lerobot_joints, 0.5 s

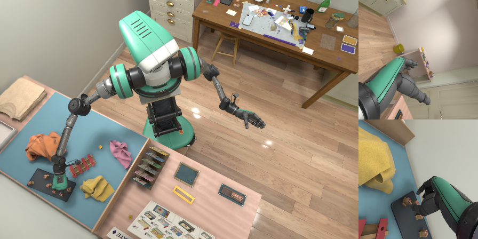R joints -2 69 2 57 91 -27 -47, 430 -741 68, 14 -33 -93, 99 -4 17, 16, tips 15 25 124, 15 69 125, 7 44 74, -10 40 66, -21 39 60. L joints -16 36 17 130 153 51 -11, 483 451 330, 98 -2 18, -7 -96 27, 96, tips 15 12 123, 21 -106 124, 4 -106 125, -13 -107 122, -28 -104 102. Torso joints 312. Base. Camera 760 -87 1390, -39 12 -91, 31 95 -1
{"right_j1.pos": -2.5, "right_j2.pos": 68.9, "right_j3.pos": 2.2, "right_j4.pos": 57.2, "right_j5.pos": 91.2, "right_j6.pos": -27.2, "right_j7.pos": -46.6, "right_grip.pos": 17, "right_thumb_x.pos": 15.1, "right_thumb_y.pos": 24.8, "right_thumb_z.pos": 124.2, "right_index_x.pos": 15.1, "right_index_y.pos": 68.8, "right_index_z.pos": 125.1, "right_middle_x.pos": 6.6, "right_middle_y.pos": 43.7, "right_middle_z.pos": 74.4, "right_ring_x.pos": -9.7, "right_ring_y.pos": 39.7, "right_ring_z.pos": 66.5, "right_little_x.pos": -21.4, "right_little_y.pos": 39.3, "right_little_z.pos": 59.9, "left_j1.pos": -15.7, "left_j2.pos": 35.8, "left_j3.pos": 16.6, "left_j4.pos": 130.4, "left_j5.pos": 152.8, "left_j6.pos": 51.3, "left_j7.pos": -11.1, "left_grip.pos": 100, "left_thumb_x.pos": 15.0, "left_thumb_y.pos": 12.0, "left_thumb_z.pos": 123.1, "left_index_x.pos": 21.1, "left_index_y.pos": -105.7, "left_index_z.pos": 124.2, "left_middle_x.pos": 4.0, "left_middle_y.pos": -106.2, "left_middle_z.pos": 125.3, "left_ring_x.pos": -12.6, "left_ring_y.pos": -106.9, "left_ring_z.pos": 121.5, "left_little_x.pos": -28.1, "left_little_y.pos": -104.4, "left_little_z.pos": 102.2, "t1.pos": 312.0, "forward.pos": 0.0, "left.pos": 0.0, "turn_left.pos": 0.0}

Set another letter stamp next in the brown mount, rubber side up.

{"right_j1.pos": 4.2, "right_j2.pos": 64.1, "right_j3.pos": 0.9, "right_j4.pos": 51.0, "right_j5.pos": 92.7, "right_j6.pos": -28.6, "right_j7.pos": -56.3, "right_grip.pos": 16, "right_thumb_x.pos": 15.2, "right_thumb_y.pos": 25.7, "right_thumb_z.pos": 124.2, "right_index_x.pos": 15.1, "right_index_y.pos": 67.6, "right_index_z.pos": 125.1, "right_middle_x.pos": 6.6, "right_middle_y.pos": 43.3, "right_middle_z.pos": 74.0, "right_ring_x.pos": -9.7, "right_ring_y.pos": 39.7, "right_ring_z.pos": 66.6, "right_little_x.pos": -21.1, "right_little_y.pos": 38.9, "right_little_z.pos": 59.6, "left_j1.pos": -15.8, "left_j2.pos": 35.8, "left_j3.pos": 16.7, "left_j4.pos": 130.4, "left_j5.pos": 152.8, "left_j6.pos": 51.3, "left_j7.pos": -11.0, "left_grip.pos": 100, "left_thumb_x.pos": 15.0, "left_thumb_y.pos": 11.9, "left_thumb_z.pos": 123.1, "left_index_x.pos": 21.1, "left_index_y.pos": -105.6, "left_index_z.pos": 124.2, "left_middle_x.pos": 4.0, "left_middle_y.pos": -106.2, "left_middle_z.pos": 125.3, "left_ring_x.pos": -12.6, "left_ring_y.pos": -106.9, "left_ring_z.pos": 121.5, "left_little_x.pos": -28.1, "left_little_y.pos": -104.4, "left_little_z.pos": 102.2, "t1.pos": 312.0, "forward.pos": -0.1, "left.pos": 0.0, "turn_left.pos": 0.0}
